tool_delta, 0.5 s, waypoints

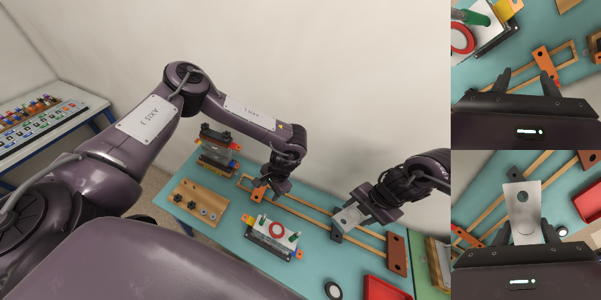R 435 579 197, 0 100 1, 44 0 -90, 56. L 168 604 293, 0 100 0, -43 0 91, 57. Base. Camera 779, 0 77 64, 100 0 0

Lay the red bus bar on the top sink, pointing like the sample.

R357439430500500568490 L469572588500500438500 B500500500
